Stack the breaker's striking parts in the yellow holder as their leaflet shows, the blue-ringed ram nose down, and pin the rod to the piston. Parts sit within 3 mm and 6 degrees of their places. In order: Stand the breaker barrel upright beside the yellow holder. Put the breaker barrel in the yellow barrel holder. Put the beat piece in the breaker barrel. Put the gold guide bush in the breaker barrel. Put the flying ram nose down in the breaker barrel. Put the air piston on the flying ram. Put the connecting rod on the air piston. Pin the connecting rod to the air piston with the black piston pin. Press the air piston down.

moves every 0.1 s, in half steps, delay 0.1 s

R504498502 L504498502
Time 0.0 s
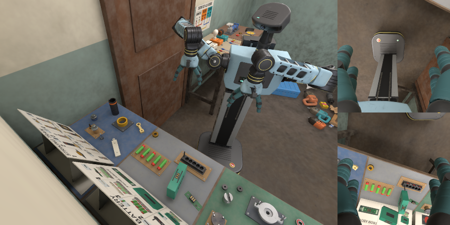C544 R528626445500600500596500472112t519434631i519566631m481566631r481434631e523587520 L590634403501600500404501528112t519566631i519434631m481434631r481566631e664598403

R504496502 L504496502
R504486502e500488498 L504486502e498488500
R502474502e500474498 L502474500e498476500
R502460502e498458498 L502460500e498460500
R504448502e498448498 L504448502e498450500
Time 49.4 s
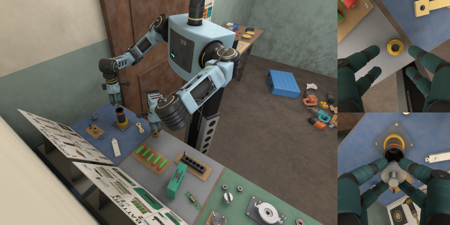C544 R431664439500600500524500403014t519485630i519515630m481514629r481485630e450628511 L484689415500600500476500597039t519528631i519473631m481473631r481528631e506598351

R504548501
R504532501
hold
hold
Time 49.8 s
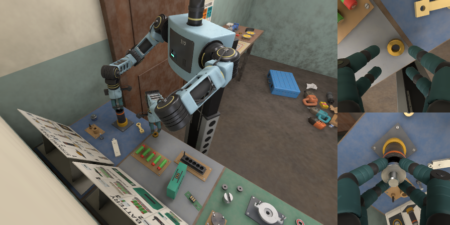C544 R432671439500600500524500403014t519485630i519515630m481514629r481485630e452629512 L484689415500600500476500597039t519528631i519473631m481473631r481528631e506598351

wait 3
R502498500
R500500498
hold
hold
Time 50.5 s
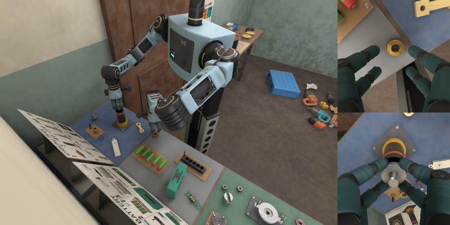C544 R431671439500600500524500403014t519485630i519515630m481514629r481485630e452629512 L484689415500600500476500597039t519528631i519473631m481473631r481528631e506598351

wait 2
R504500501
R504504501
R502508500
R502512500
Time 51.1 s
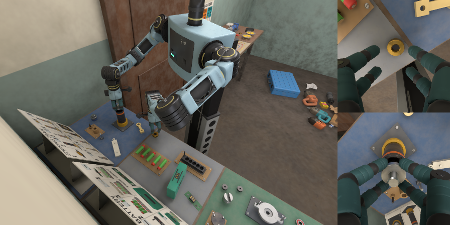C544 R431672439500600500524500403014t519485630i519515630m481514629r481485630e452630512 L484689415500600500476500597039t519528631i519473631m481473631r481528631e506598351

R502510500
hold
hold
hold
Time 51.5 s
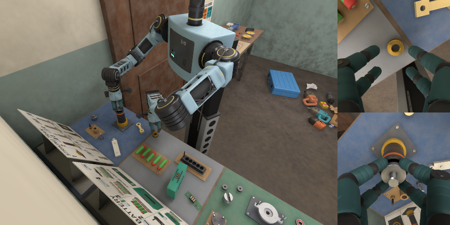C544 R431673439500600500524500403014t519485630i519515630m481514629r481485630e452630512 L484689415500600500476500597039t519528631i519473631m481473631r481528631e506598351

Rt499506498i500488495m500490496r500511496
Rt500502500i500496499m500496499r500504499
Rt500499500i500501500m500501500r500499500
Rt500497500i500503500m500503500r500497500
Rt500495500i500505500m500505500r500495500
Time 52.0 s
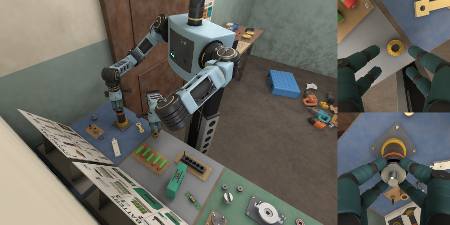C544 R431673439500600500524500403018t519483630i519517630m481516630r481483630e452630512 L484689415500600500476500597039t519528631i519473631m481473631r481528631e506598351

Rt500482500i500519500m500519500r500482500
Rt499480501i500521501m500521501r500479501
Rt499485501i500516501m500517501r500484501
hold
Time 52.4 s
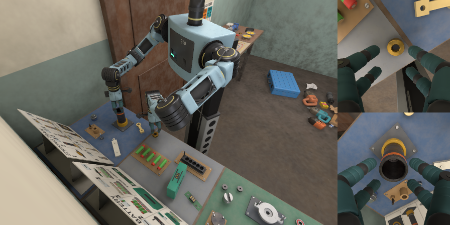C544 R431673439500600500524500403055t519463631i519535631m481534631r481465631e452630512 L484689415500600500476500597039t519528631i519473631m481473631r481528631e506598351

Rr500497500
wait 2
R502484500 L504508501t500499500
R500470502t500501500i500498500m500498500r500502500 L504518502i500501500m500501500r500499500
R490464503500498500500i500499500m500499500r500501500 L505530505t500495499i500506499m500506499r500494499
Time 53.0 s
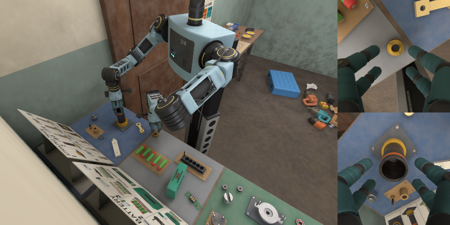C544 R431672439500600500524500403059t518462631i519538631m481538631r481462631e452630512 L484690415500600500476500597039t519528631i519473631m481473631r481528631e506599352

R473472509500496500500t500500499 L505540507t500497500i500503500m500503500r500497500
R442488515500490500500t500504499i500494499m500494499r500506499 L505546507t500496499i500505499m500505499r500495499
R410506523500486500500t500504500i500497500m500497500r500503500 L505550505t500500501i500499500m500499500r500501500
R387522528500478500500t500504500i500494499m500494499r500506499 L504544502t500496499i500505499m500505499r500495499
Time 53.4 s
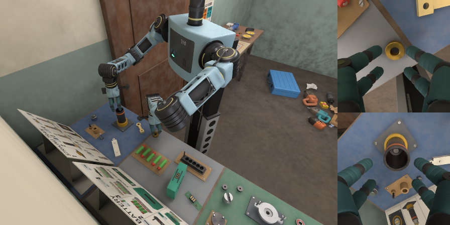C544 R425668440500600500527500404054t518464631i519535631m481535631r481465631e449627512 L485697416500600500476500597031t519524631i519477631m481477631r481523631e506603354

R377534530500474502500t500503500i500498500m500498500r500502500 L502536500t500500501i500500501m500500501r500500501
R373542532500470502500t500503500i500494500m500494500r500506500 L502528500500502500500t500496499i500505499m500505499r500495499
R377550530500470502500t500503500i500498500m500498500r500502500 L502522500t500495501i500504501m500504501r500496501
R383556529500472502500t500503500i500495500m500495500r500505500 L504514501t500488500i500511500m500511500r500489500
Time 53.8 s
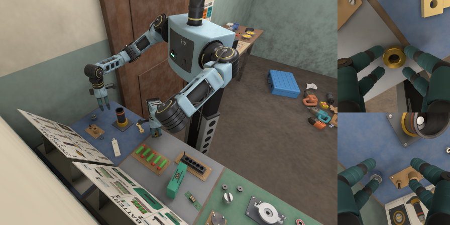C544 R405674445501600500541500409045t518468631i519530631m481530631r481470631e444622509 L485703416501600500477500597026t519521631i519479630m481479630r481521630e506607356

R394560527499474504500t500501500i500501500m500501500r500499500 L504506501500498502500t500499500i500502500m500502500r500498500
R421554520499480504500 L504502499t500497498i500506498m500505498r500495498
R448546513499486504500 Lt500495496i500510495m500510495r500491495
R475528509499492504500 Lt500495497i500509496m500509496r500492496
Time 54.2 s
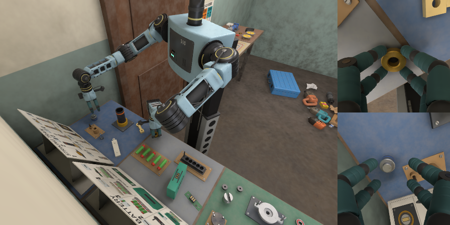C544 R388684449502600500553499415043t518470631i519529631m481530631r481470631e442619502 L485704416500600500476500597018t519517631i519483631m481483630r481517630e506607356

Li500507497m500507497r500492497
L502498500t500496499m500506498
R502500500
hold
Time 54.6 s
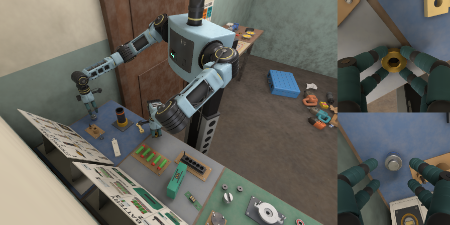C544 R386687450500600500556500417044t518470631i519530631m481530631r481470631e442619501 L485704416500600500476500597016t519516630i519484630m481484630r481516630e506607356

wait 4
L504498501
hold
L504498501
hold
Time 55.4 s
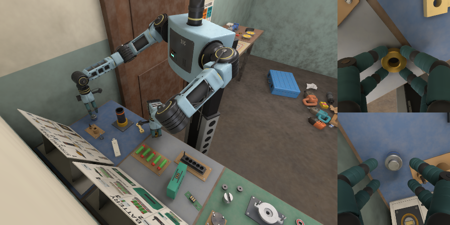C544 R385687450500600500556500417044t518470631i519530631m481530631r481470631e442619501 L485704416500600500476500597016t519516630i519484630m481484630r481516630e506607356

hold
L502482500
L498464502500498500500
L479438509500496500500
L459420519500492500500
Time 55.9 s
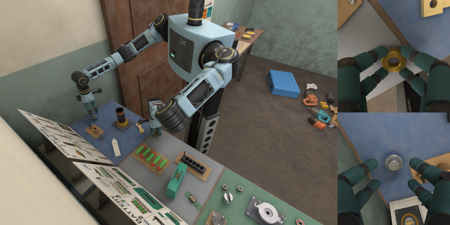C544 R385687450500600500556500417044t518470631i519530631m481530631r481470631e442619501 L484699417500600500475500597016t519516630i519484630m481484630r481516630e506605355

L434408530500488500500t499495498i500509497m500508497r500491497
L418408538500486500500t499494498i500510496m500510496r500489496
L406414542500482500500t500493498i500512496m500511496r500488496
L399420545500480500500
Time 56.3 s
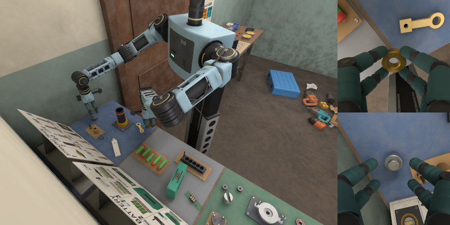C544 R385687450500600500556500417044t518470631i519530631m481530631r481470631e442619501 L471685422500600500468500595015t519516630i519484630m481485630r481516630e500599359

L395426547500480500500
L393430549502478500500
L391436550502478500500t499494498
L389444550502478502500
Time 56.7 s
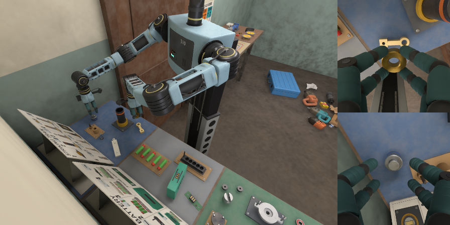C544 R385687450500600500556500417044t518470631i519530631m481530631r481470631e442619501 L453673430501600500456500590015t519516630i519485630m481485630r481516630e493595369

L391456548500480502500
L397470545500482502500
L423492534500484502500
L451510522
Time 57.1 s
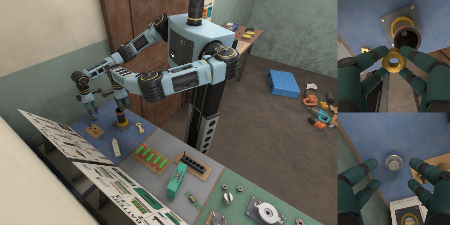C544 R385687450500600500556500417044t518470631i519530631m481530631r481470631e442619501 L435667438502600500447501585015t519516630i519485630m481485630r481516630e488595385

L477516509499494504500
hold
hold
hold
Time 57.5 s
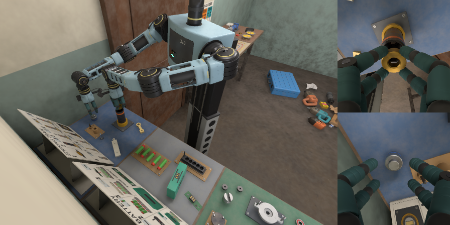C544 R385687450500600500556500417044t518470631i519530631m481530631r481470631e442619501 L432670439501600500445500583015t519516630i519485630m481485630r481516630e488596390

hold
hold
L502502498
L502504496
L502508496
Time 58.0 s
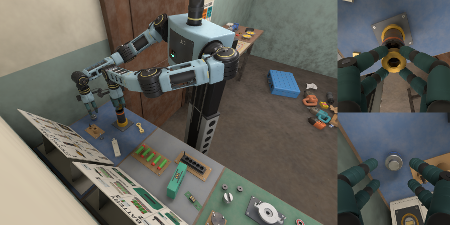C544 R385687450500600500556500417044t518470631i519530631m481530631r481470631e442619501 L432670439500600500445500583015t519516630i519485630m481485630r481516630e488596390

L502508496
L502510496
L502510498
L504510499
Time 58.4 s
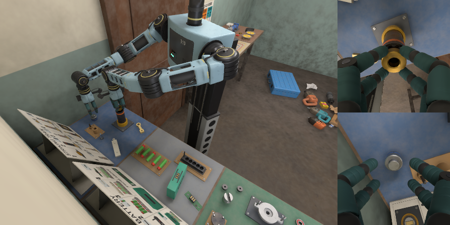C544 R385687450500600500556500417044t518470631i519530631m481530631r481470631e442619501 L432672439500600500445500583015t519516630i519485630m481485630r481516630e488597390

L504508499
hold
hold
hold
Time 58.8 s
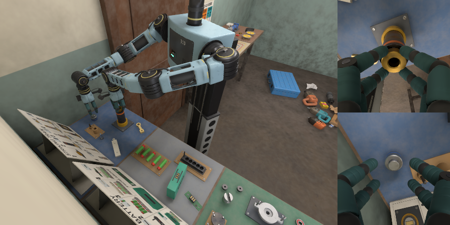C544 R385687450500600500556500417044t518470631i519530631m481530631r481470631e442619501 L432673439500600500445500583015t519516630i519485630m481485630r481516630e488598390

Lt500496499i501509497m501508497r501491497
Lt500499500i500503499m500503499r500497499
Lt500501500i500499500m500499500r500501500
Lt500503500i500497500m500497500r500503500
Lt500505500i500495500m500495500r500505500
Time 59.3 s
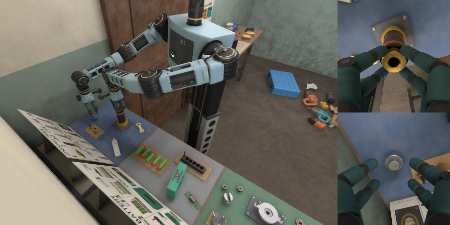C544 R385687450500600500556500417044t518470631i519530631m481530631r481470631e442619501 L432673439500600500445500583019t519518630i519483630m481483630r481518630e488598390

Lt500518500i500481500m500481500r500518500
Lt500520501i500480501m500480501r500520501
Lt500515501m500484501r500515501
Lt500506500i500492500
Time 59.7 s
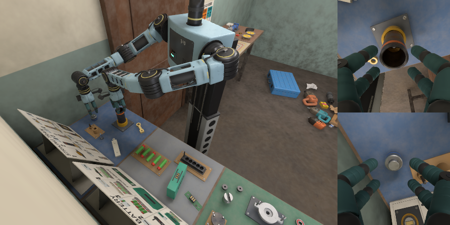C544 R385687450500600500556500417044t518470631i519530631m481530631r481470631e442619501 L432673439500600500445500583055t519537631i519465631m481465631r481535631e488598390

Li500497500
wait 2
R502506498t500502500i500497500m500497500r500503500 L504484499
R500516498t500506499i500491499m500492499r500509499 L504468497
R497528496t500502500i500497500m500497500r500503500 L510456487
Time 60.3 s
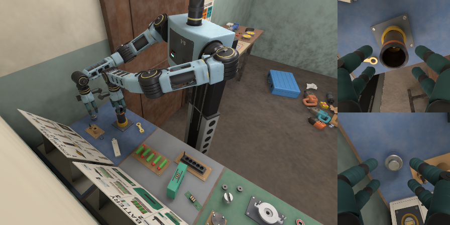C544 R385688450500600500556500417042t518471631i519529631m481529631r481471631e442619500 L432672439500600500445500583059t519538631i519462631m481462631r481537631e488597390

R495538493t500506499i500491498m500491498r500509498 L520454470
R495544493t500500501i500502501m500501501r500499501 L534462440
R499546496i500500501m500501501r500499501 L550474410
R502542498t500499501i500503501 L560490393
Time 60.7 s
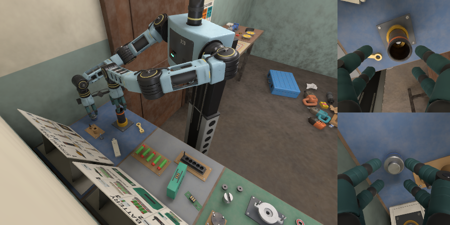C544 R384694449501600500556500417032t518475631i519524630m481524630r481477630e442619495 L435665433500600500445500583059t519538631i519462631m481462631r481538631e489593378

R504536501t500506500i500495500m500495500r500505500 L563500389
R504528501t500512500i500488500m500488500r500512500 L554506408
R504520502t500513500i500488500r500512500 L541506433
R504512501t500503500i500495500m500495500r500505500 L525504461
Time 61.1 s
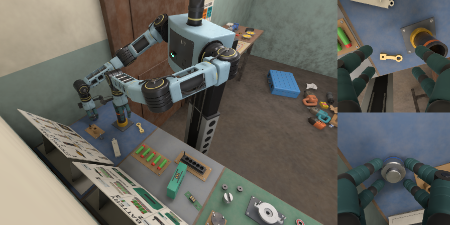C544 R384701449500600500556500417021t518482631i519519631m481519631r481482631e443620491 L444665416499600500445499583059t519538631i519462631m481462631r481538631e496591361

Rt500502498i500496498m500497498r500504498
Rt500507496i500488494m500490495r500511495
Rt500511495i500483492m500484493r500517492
hold
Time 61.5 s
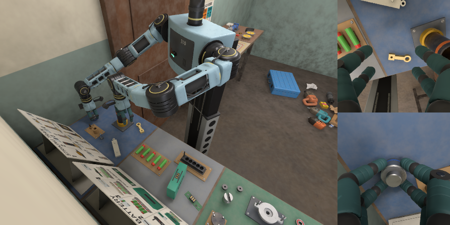C544 R384702449500600500556500417016t519484630i519516630m481516630r481484630e443620490 L446666413500600500445500583059t519538631i519462631m481462631r481538631e498591359

Rm500486494
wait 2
R504486499 L502496498506500503500t500499500i500501500m500501500
R508470497496502498500 L500492498513502508500r500499500
R523446491489506494500t499507498i500487495m500490496r500512495 L499488496526504516500t500495499i500507499m500507499r500493499
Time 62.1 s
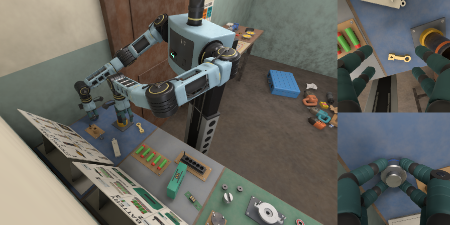C544 R384701449500600499555499417015t519485630i519516630m481515630r481485630e443620492 L445665413499600503445497583059t519537631i519463631m481463631r481537631e498591358

R543428483479512487500t499508497i500485494m500488495r500514494 L499482494541506524500t500497500i500503500m500503500r500497500
R563412478468520480500i500484493m500487494r500515493 L499480492552506531500t500495500i500507500m500507500r500493500
R576402472457526472500t500509496e520524577 L499478492560506536500t500500501i500500501m500501500r500499500
R581400470450530463500e525524572 L497482492564506537500t499500500
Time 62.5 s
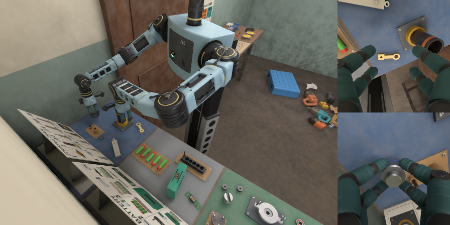C544 R392688445508598484546482413015t519485630i519515630m481515629r481485630e444623505 L444662413485595529450468581048t519533631i519468631m481468631r481532631e509595347

R579406470447532457500e530526560 L497484492566508539500t499500500i500499500
R574416471446530453500 L495486491565506541500t500499500
R570424473444530448500 L495486491563506542500i500501499m500501500r500499500
R568430475445528444500 L495488491563504542500t500496499i500507499m500507499r500493499
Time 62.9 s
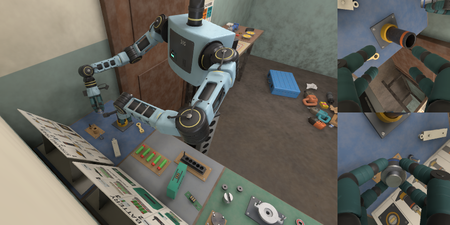C544 R405674439525584453522447418014t519485629i519515630m481515629r481484630e450627515 L443659413468573561465431564049t519533631i519467631m481467631r481533631e525604340

R566434474447526443500 L495488491563502542500t500498500i500502500m500502500r500498500
R566438474449524441500 L495490493563502542500t500495499i500506499m500506499r500494499
R566442474449522439500 L493490493563500542500t500500501i500500501m500500501r500500501
R566444474450518437500 L493488495561500542500t500496499i500506499m500506499r500494499
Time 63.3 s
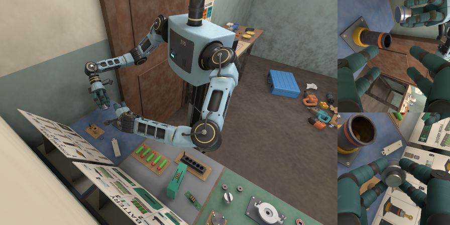C544 R416663434539556427489424436014t519485629i519515630m481515629r481484630e457633519 L442657412458539582485408536041t518529631i519472630m481472630r481528631e536618343

R568448473452516435500e556542485 L493486495557498540500t500500501i500499501m500499501r500501501
R568452473454512436500 L493486495548498534500
R566460472457508440500 L494488497535498525500
R551476478464504451500 L498492500522498515500r500502500
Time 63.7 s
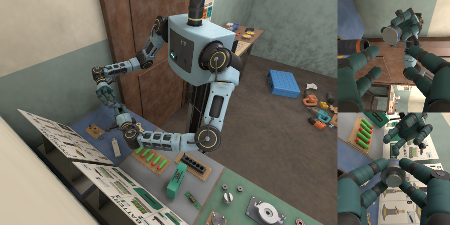C544 R427654429547519413456420459014t519485629i519515630m481515629r481484630e467639517 L440654412453506588504400509041t518529631i519472631m481472631r481528631e539630352

R534490484472502464500
R519500492485500478500
hold
hold
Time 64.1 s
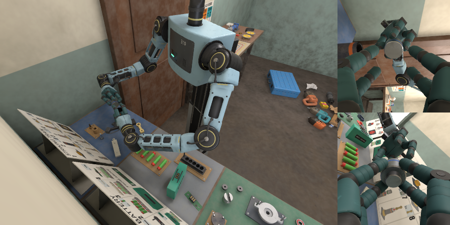C544 R431653427547500412443424469014t519485629i519515630m481515629r481484630e471642514 L440653412452500588507400504041t518529632i519471631m481472631r481529631e539632354

hold
Rt499508497i501485493m501488495r501516493
hold
L501500504r500499500
L496500514
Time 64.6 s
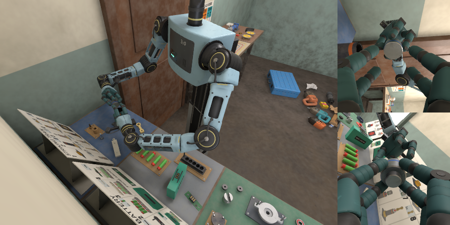C544 R431653427548500412443424469014t519485629i519515630m481515629r481484630e471642514 L440653412452500588507400504041t518529632i519471631m481472631r481529631e539632354

L488500527t500498500i500501500m500501500r500498500
L483500538
L482500542t500497499i500505499m500504499r500496499
L485500538t500499500i500502500m500502500r500499500
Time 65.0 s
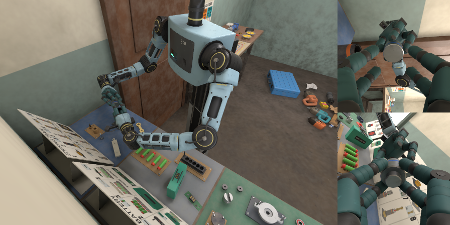C544 R431653427548500412443424469014t519484629i519515630m481515629r481484630e471642514 L437653416452500588507400504039t518527632i519472631m481472631r481528631e536633357

L486498532t500488500i500512500m500512500r500489500
Ri501485493m501488495r501516493 L489498525t500488500i500512500m500511500r500489500
Ri501485493m501488495r501516493 L494498517t500487500i500512500m500512500r500488500
Ri501485493m501488495r501516493 Lt500497500i500506500m500505500r500495500
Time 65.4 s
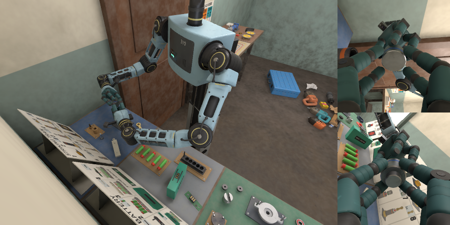C544 R431653427548500412443424469014t519484629i519515630m481515629r481484630e471642514 L435653421452500588507400504018t518517631i519482631m481482631r481519631e534634359

Ri501485494m501488495r501516493 L501498506t500497499i500504499m500503499r500497499
Ri501486494m501488495r501516493 Lt500492496i500511495m500511495r500490496
Ri501486494m501488495r501516493 L501498504t500487494i500518491m500518492r500483492
Ri501485494m501488495r501516493 Lt500487494i500520491m500519491r500481492
Ri501485494m501488495r501516493 Lm500518492
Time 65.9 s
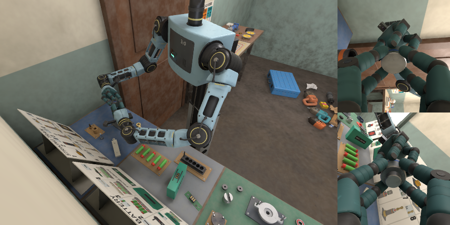C544 R431653427548500412443424469014t519484629i519515630m481515629r481484630e471642514 L434653422452500588507400504012t519514630i519485631m481485630r481516630e534634359

Ri501485494m501488496r501516493
Rt499506498i501489496m501491497r501512495 Lt499489496
R502498500t500502500i500496499m500497499r500504499
R502498502t500499500i500501500m500501500r500499500
Rt500497500i500503500m500503500r500497500
Rt500497500i500503500m500503500r500497500 Lt499491496i500516493m500515494r500485494
Lt499493498i500513495m500512496r500488496
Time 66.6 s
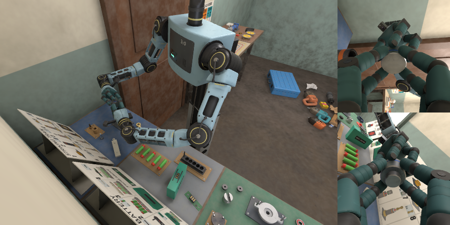C544 R431653427548500412443424469020t519481630i519518630m481517630r481481630e471642514 L434654422452500588507400504013t519514630i519485631m481485630r481516630e533634359

R502498502 L504498499
R496498516 L509498489m500513495
R488498531500500502500 L515498478498500500500
R484500546501500506500 L517500480488500498500
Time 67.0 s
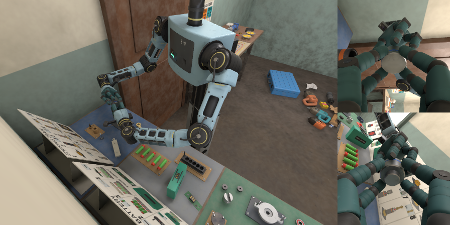C544 R430653429548500412443424469022t519480630i519519630m481518630r481480630e470641515 L435654421452500588507400504013t519514631i519485631m481484631r481516631e534634359

R484506558504500515500t500499500i500503500m500502500r500499500 L513502490476502497500
R495514572510498532500t500497501i500504501m500504501r500498501e504488545 L507502507457504492500
R507522584516496548500i500504501m500505501r500497501 L501502520441504490500
R515524585520492563500t500497501i500503501 L498500528431506487500t499491496i501515494m501515494r501486494
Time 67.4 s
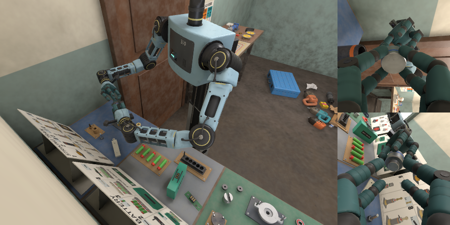C544 R428655440547511412455418465027t519478631i519522631m481521630r481478631e471639522 L436655421454520587503403525013t519514631i519485631m481484631r481516631e533627351

R522526579523488570500r500498500 L498500530425508486500t499490496i501517493m501517493r501484493e418380447
R523524570525482572500i500502500 L496500530425512486500t499489495i501519492m501519492r501482492e401370467
R524522562527478572500t500499500m500502501r500498500 L496500528423514484500e392372494
R523520553527472570500 L494502528424516482500e388382524
